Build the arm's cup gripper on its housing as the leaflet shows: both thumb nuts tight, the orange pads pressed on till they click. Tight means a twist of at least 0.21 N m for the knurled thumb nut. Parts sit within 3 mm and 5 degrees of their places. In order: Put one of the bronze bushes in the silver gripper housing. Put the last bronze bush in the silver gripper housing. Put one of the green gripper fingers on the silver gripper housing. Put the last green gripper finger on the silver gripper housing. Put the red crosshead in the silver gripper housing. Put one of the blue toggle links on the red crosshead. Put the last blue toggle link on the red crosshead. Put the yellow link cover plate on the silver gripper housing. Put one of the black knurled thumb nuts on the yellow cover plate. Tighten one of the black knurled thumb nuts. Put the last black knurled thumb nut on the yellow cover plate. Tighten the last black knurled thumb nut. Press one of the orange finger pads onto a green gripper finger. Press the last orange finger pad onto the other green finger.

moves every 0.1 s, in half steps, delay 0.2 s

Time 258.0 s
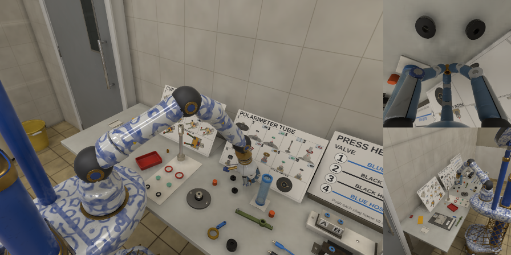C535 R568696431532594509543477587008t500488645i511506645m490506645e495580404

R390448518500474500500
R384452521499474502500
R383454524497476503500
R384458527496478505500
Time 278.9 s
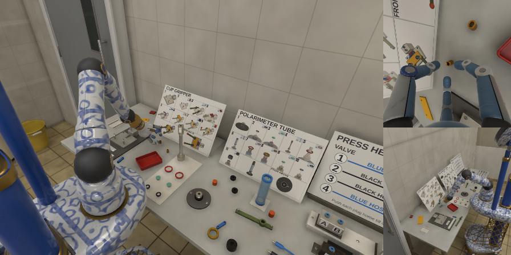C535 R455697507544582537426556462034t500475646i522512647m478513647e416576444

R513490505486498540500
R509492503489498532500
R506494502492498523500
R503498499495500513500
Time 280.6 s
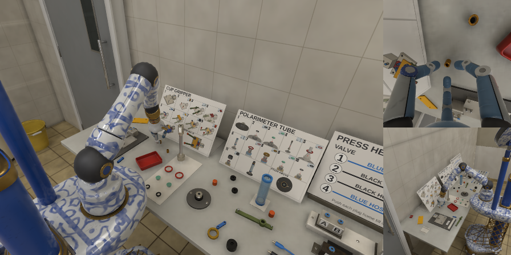C535 R458700510508597525412518456034t500475646i521512647m478513647e461578440

R501516503
R499508502
R499502502
hold
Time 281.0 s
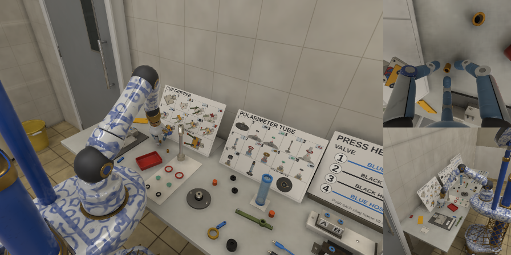C535 R459704511508597525412518456034t500475646i521512647m478513647e460582442

hold
R500502500t500502500i498499500m503499500
Rt500508500i493496500m507496500
R502502501t500511500i490494500m510494500
R502502501t500511500i490494500m511494500
Rt500502499i496498498m504497498
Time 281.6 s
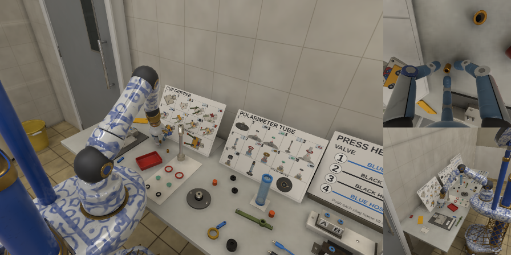C535 R458705511508597525412518456030t500478646i520511647m480512647e460583443

Rt500507497i490494495m510494495
Rt500503499i495497498m505497498
Rt500509497i489494495m511494495
Rt500514494i483491490m517490490
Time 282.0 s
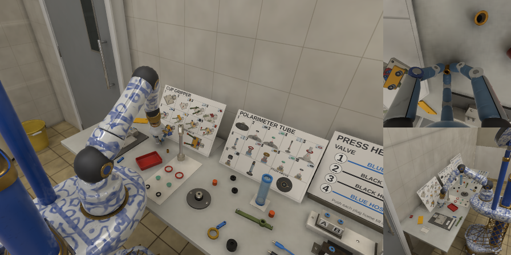C535 R459705511508597525412518456012t500486646i512507646m488507646e460583443

Rt500515492i482490488m519489488
hold
R499494497
R495484496502502501500t500513493
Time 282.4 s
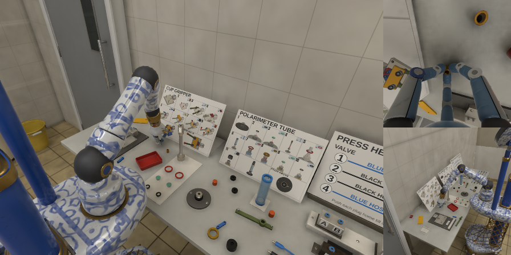C535 R459705511508597525412518456008t500488646i510506646m489506646e460583443

R484468492503506503500
R468454489505512504500
R444444484509520510500
R420442480510528514500
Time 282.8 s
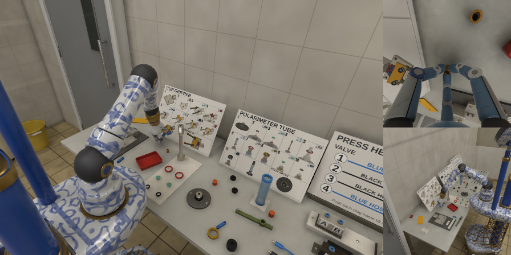C535 R456700510507596526411518459008t500488646i510506646m490506646e457577440

R402446478507534515500
R390452480500536517500
R385462483489536513500
R387472483478536509500
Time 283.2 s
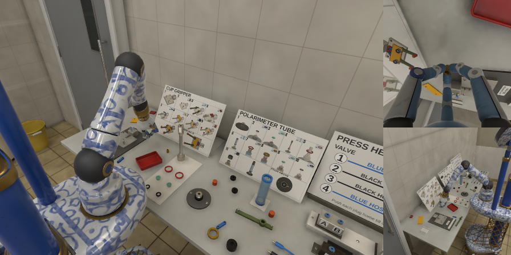C535 R441690506505595531403512477008t500488646i510506646m490506646e447567436

R394486488473532505500
R410502490472528501500
R439514493479520499500
R463520497488512498500
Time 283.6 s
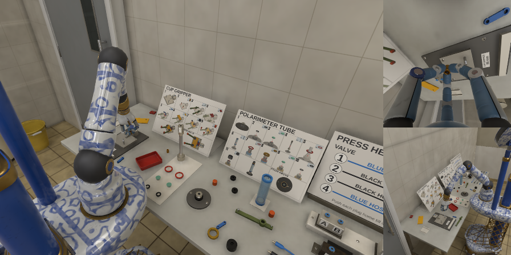C535 R415684502505599516400504505008t500488646i510506646m490506646e433567438

R484514498494506498500
R496506501
hold
hold
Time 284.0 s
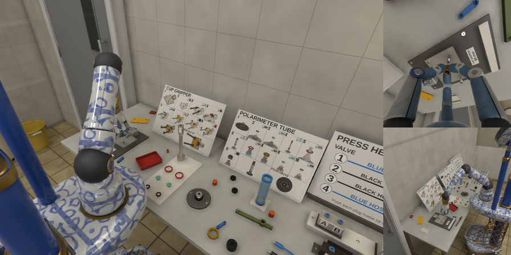C535 R408687501507599507401507513008t500488646i510506646m490506646e430571442

hold
R501500498
hold
hold
hold
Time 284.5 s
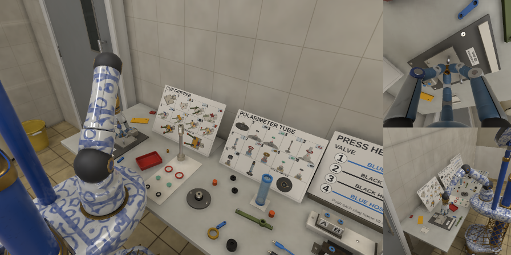C535 R408687501507599507401506512008t500488646i510506646m490506646e430571442

R500502500
R500504500
R500510500498500499500
R501514498
R501516498498500499500
R500516500
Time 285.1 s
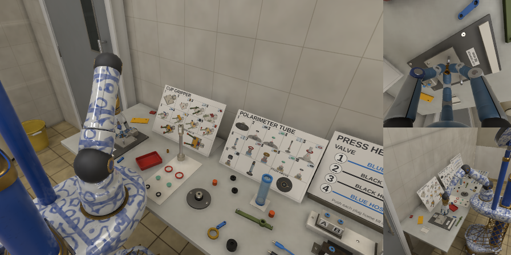C535 R408688501507600507401507512008t500488646i510506646m490506646e430572442

R500514500
R500510500
R500506500
R500504500
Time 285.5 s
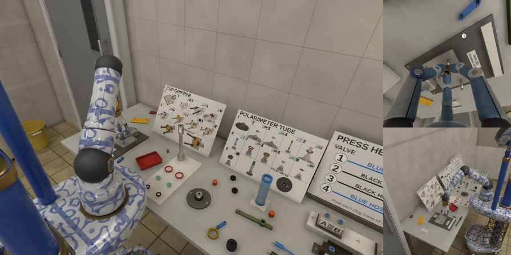C535 R408692501508600506401507512008t500488646i510506646m490506646e429574444

hold
hold
hold
R500518500
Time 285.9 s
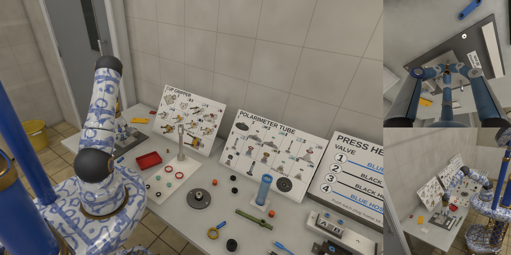C535 R408693501508600506401507512008t500488646i510506646m490506646e429574444

R500534500
R500534500
R500524500
R500512500i482491489m519491488
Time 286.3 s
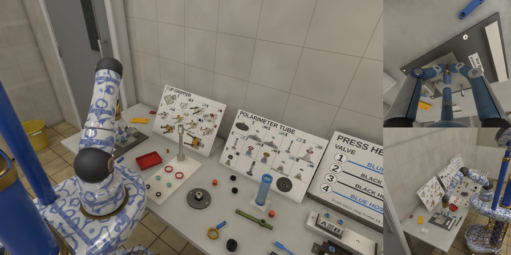C535 R408697501508600506401507512008t500488646i510506646m490506646e428576446

hold
hold
hold
R498502499t500507497i491495495m510495495
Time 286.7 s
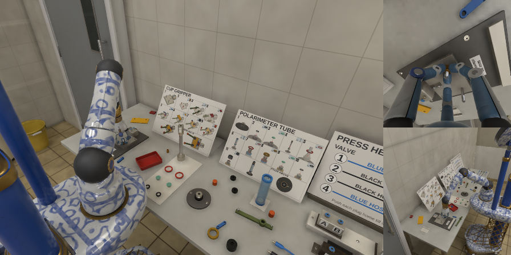C535 R408700501508600506401507512008t500488646i510506646m490507646e428578447

Rt500499500i499500500m500499500
R500502500i501500500m499500500
Rt500499500i501501500m499501500
Rt500499499i502501499m499501499
Rt500498499i502502499m498502499
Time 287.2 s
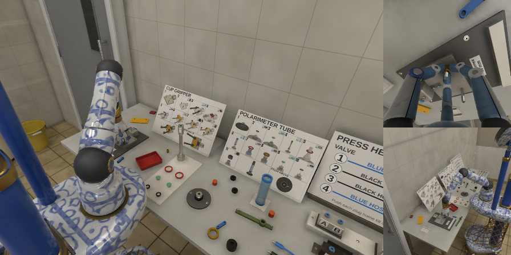C535 R408700501508600506401507512013t500486646i512507646m488507646e428579447

Rt500491500i508505500m491505500
Rt500490501i509505501
Ri507504501
hold
R500496500m498501500
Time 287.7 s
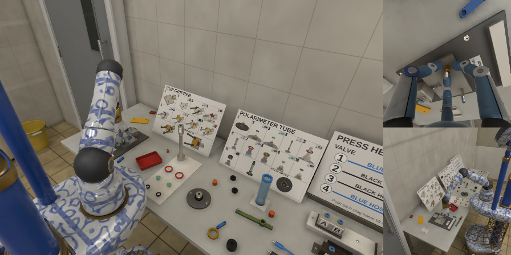C535 R408700501508600506401507512031t500476647i520512646m480512646e428579447

R498488499
R499478497
R499466497
R504456495502504501500
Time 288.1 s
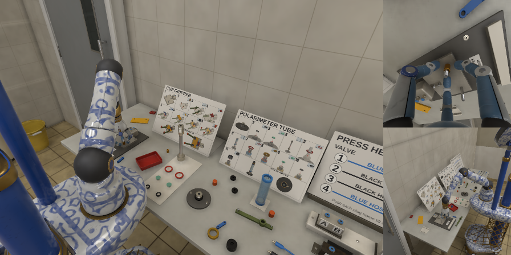C535 R408699501508600506401507512033t500475647i521512647m479513646e428578447

R513452492505510504500
R539456486514524509500
R566462481523538512500
R593476476529550514500
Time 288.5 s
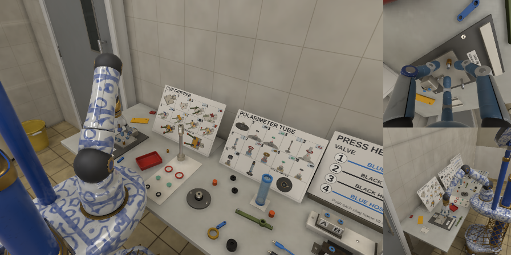C535 R412689499505599511402503521034t500475647i521512647m478513646e431569440

R609488473530558517500
R618498472524562515500
R619504470515564512500
R618510472508566507500
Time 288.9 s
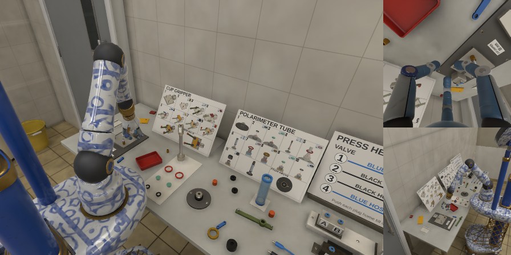C535 R431685495502596528416486553034t500475647i521512647m478513646e436560431

R618518474501566504500
R607524479499560504500
R593530484499552502500
R567530492499540502500
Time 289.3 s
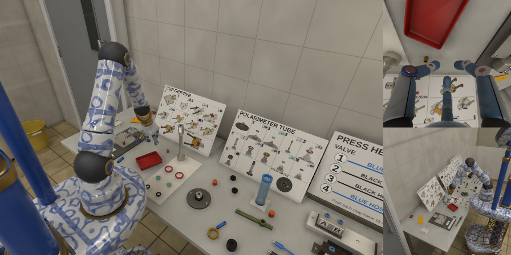C535 R459689489511595529456479587034t500475647i521512647m478513646e442560430

R541526498499526502500
R521518501500514500500
hold
R500502500
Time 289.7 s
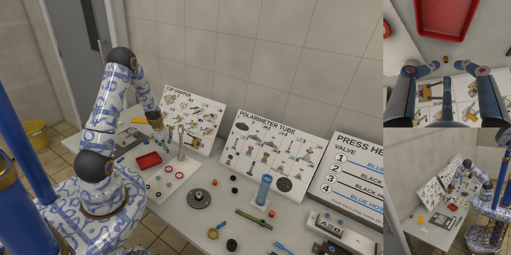C535 R469694488516595526476478595034t500475647i521512647m478513646e445564433

hold
hold
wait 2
R502502501
R501508503
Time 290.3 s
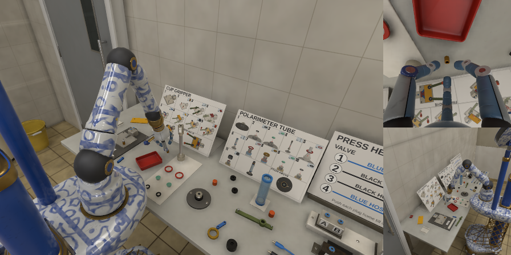C535 R469695488516595526476478595034t500475647i521512647m478513646e444565434

R502514505
R504520506
R504526506
R504528506
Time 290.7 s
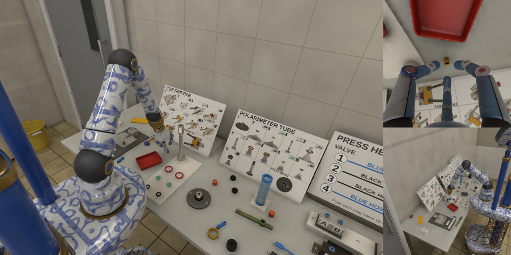C535 R470698489516595526476478595034t500475647i521512647m478513646e445567436

R504524506
R504520506
R503514503
R501508503
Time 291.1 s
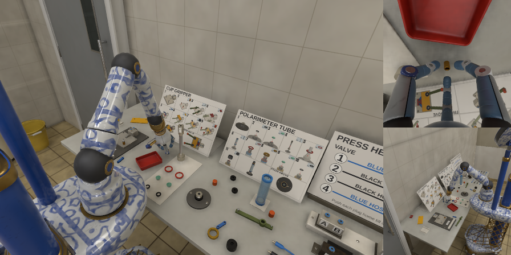C535 R471703490516595526476478595034t500475647i521512647m478513646e446572440

R500504500
hold
hold
hold
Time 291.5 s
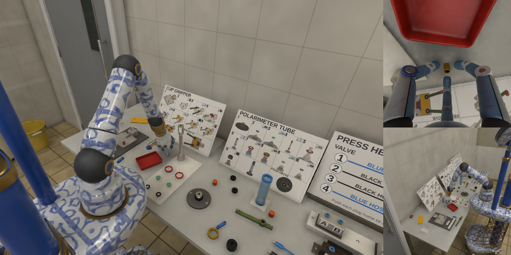C535 R471705490516595526476478595034t500475647i521512647m478513646e446573441

R500500500t500506500i495497500m504497500
R502502501t500512500i491494500m509495500
Rt500512500i490494500m510494500
R500502500t500506500i493496500m510494500
Rt500504500i495497500m504497500
Rt500501499i499499499m501500499
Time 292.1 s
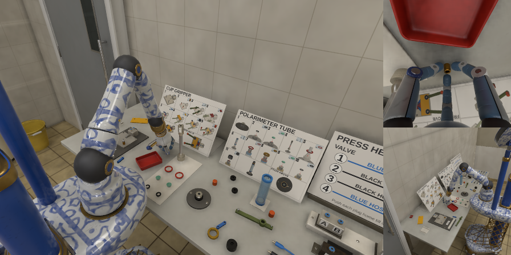C535 R471705491516595526476478595014t500486647i513507647m486508647e446573441

Rt500507496i492496495m507496495
Rt500512494i485492491m515492491
Rt500515492i481489488m518490488
Rm517490489
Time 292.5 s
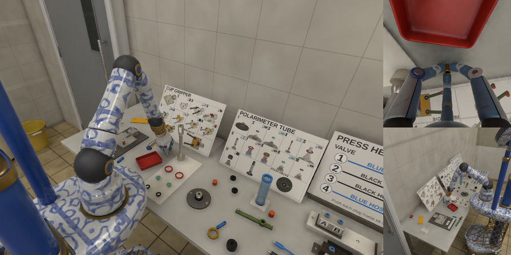C535 R471705490516595526476478595010t500488646i511506646m488507646e446573441

hold
R500494500
R496486501500498500500
R480470502502496501500
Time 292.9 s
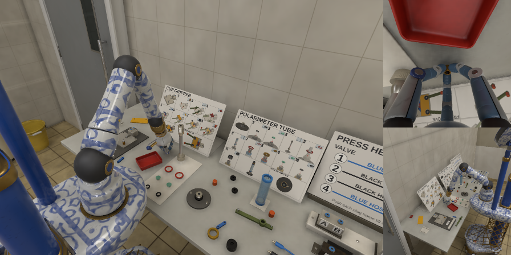C535 R471705490516595526476478595008t500489646i511506646m489506645e446573441

R462458506504492501500
R436448513505488504500
R414446521504484508500
R400452526506482508500
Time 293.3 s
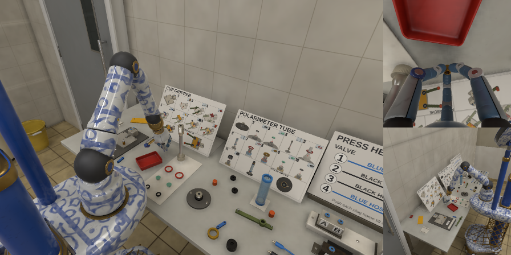C535 R465698491514595528472476593008t500489646i511506646m489506645e442566436

R392460530506482508500
R386466534504482508500
R384472533502482507500
R382480535498482506500
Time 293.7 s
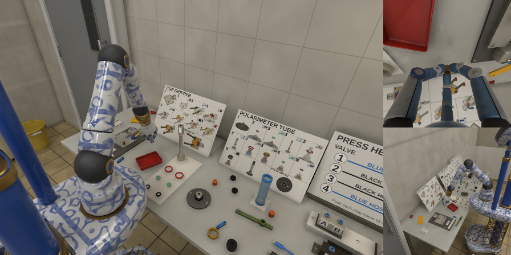C535 R443688497505594533462471588008t500489646i511506646m489506645e435561432

R381486536494482504500
R380494538487480500500
R384498540482480496500
R394506537479482495500
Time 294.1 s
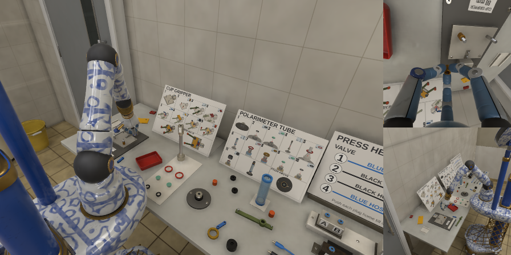C535 R417684505498595531451472583008t500489646i511506646m489506645e426563435

R408514531479484495500
R437520522483488494500
R462518512491492495500
R483512507496496499500
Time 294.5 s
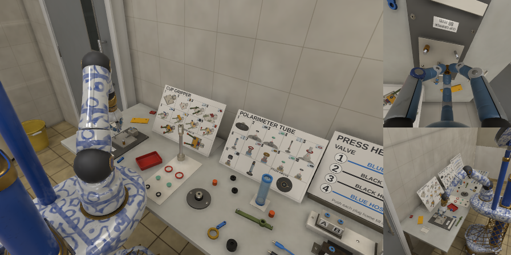C535 R398686511499599517441486579008t500489646i511506646m489506645e419572442

Rm516491490
R500502500
hold
hold
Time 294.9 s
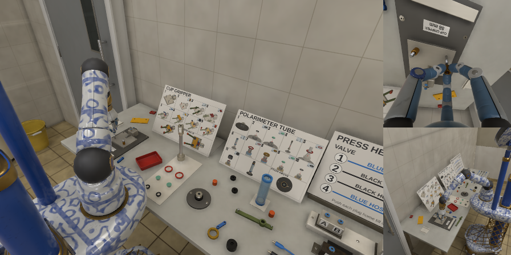C535 R392688513501599512438491578008t500489646i511506646m489506645e416577445

hold
hold
R502500501498500499500
R502502501496500499500
R500506500496500499500
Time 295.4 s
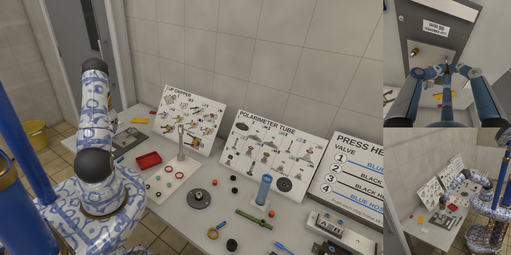C535 R392689513501599512438491578008t500489646i511506646m489506645e416577445

R500506500496500499500i483489488
R502508501496500499500
R503512499
R501512498
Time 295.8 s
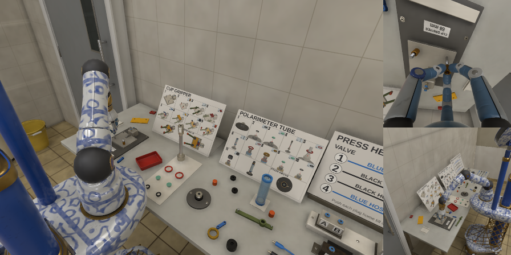C535 R393690513502600509438494578008t500489646i511506646m489506645e416579446

R500510500
R500506500
R500504500
hold
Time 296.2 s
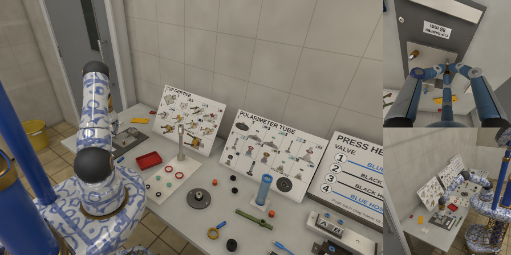C535 R393692513502600508438495578008t500489646i511506646m489506645e416581447

hold
hold
R500516500
R500532500
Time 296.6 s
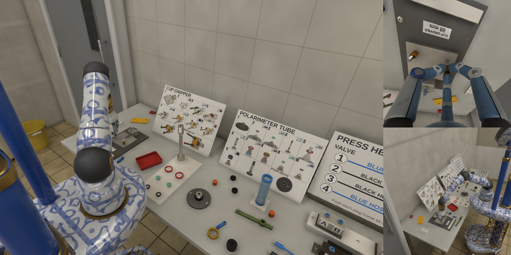C535 R393693513502600508438495578008t500489646i511506646m489506645e415581448

R502534501
R503524499
R501514498
hold
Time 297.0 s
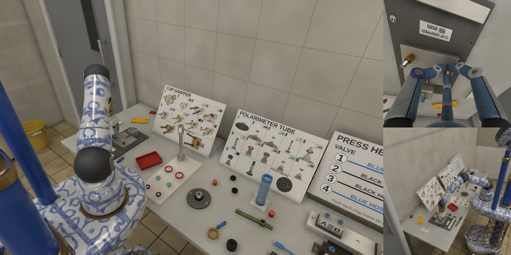C535 R393699513502600508438495578008t500489646i511506646m489506645e415584449

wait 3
R500500500t500511495i487492492m512493494
R500502500t500504498i495497497m504498498
Rt500499500i501500500m499500500
Rt500499500i501501500m499501500
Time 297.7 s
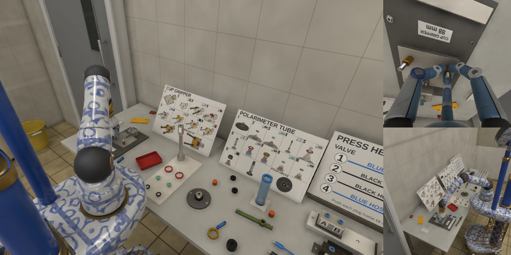C535 R393700513502600508438495578008t500489646i511506646m489506646e415585450

Rt500498500i501501500m499501500
Rt500498500i502501500m498501500
Rt500493500i505503500m495503500
Rt500490500i508505500m491505500
Rt500491500
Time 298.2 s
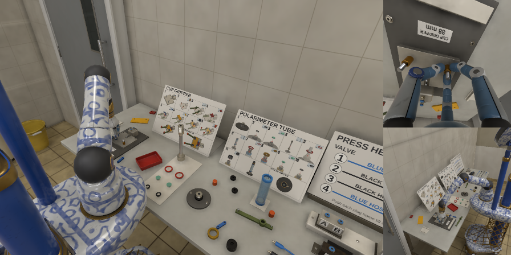C535 R393700513502600508438495578016t500485646i514508646m486508646e415585450

Rt500494500
R500498500i503502500
R501492498t500493500i506504500m494503500
R501484498t500493500i506504500
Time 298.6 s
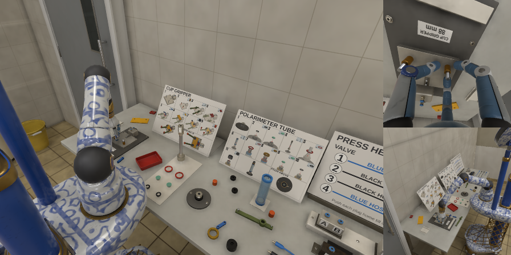C535 R393700513502600508438495578033t500476646i521512646m479512646e415585450

R501472498
R503462497500502500500
R512452491504504501500
R526448481509504503500
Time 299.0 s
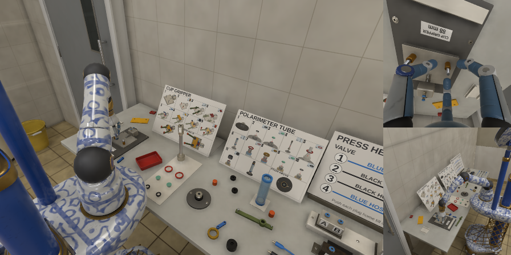C535 R393696512502600508438495578045t500469646i526515646m474515646e415583449

R551452469517508506500
R576462459523512508500
R595472447525516509500
R606480440521518507500
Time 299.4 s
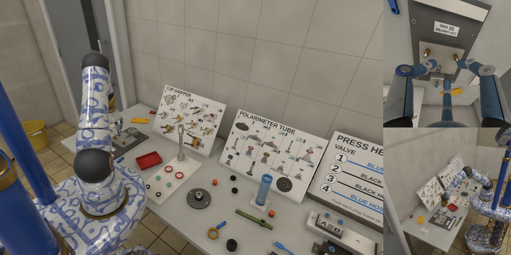C535 R401686508499598518442485580047t500469646i527516646m473515646e419571441

R606486434514520503500
R605490431506522500500
R604492429501522498500
R604492429499520497500
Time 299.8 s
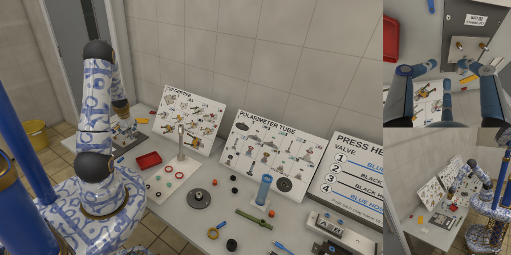C535 R423682495499595532454471584047t500468646i527516646m473515646e429558429

R602492428497520497500
R602494428494522498500
R602494428494522498500
R603494426495522496500
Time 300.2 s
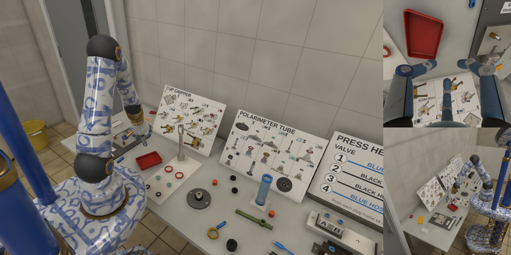C535 R445680480505595532468472590047t500468646i527516646m473515646e437552419

R599494425496522494500
R598492427496520494500
R600494427495522496500
R603494426495522496500
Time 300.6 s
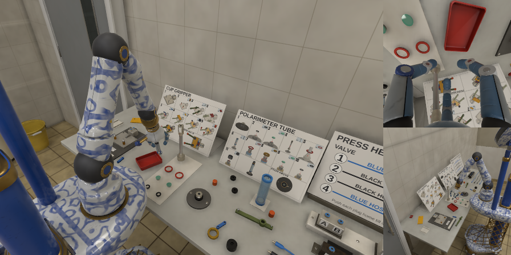C535 R467679464512595528482474595047t500468646i527516646m473515646e445549410

R601494425495522496500
R601494425496522494500
R601494425496522494500
R601494425496522494500
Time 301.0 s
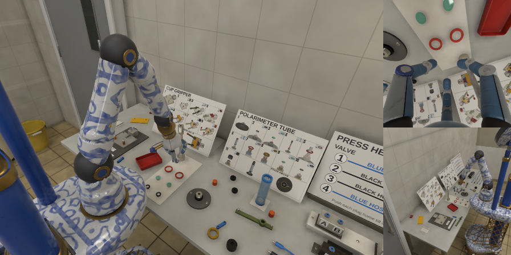C535 R489678447518596523497477597047t500468646i527516646m473515646e453547401

R601496425498522495500
R601496425498522495500
R601496425498520495500
R600498427498520495500
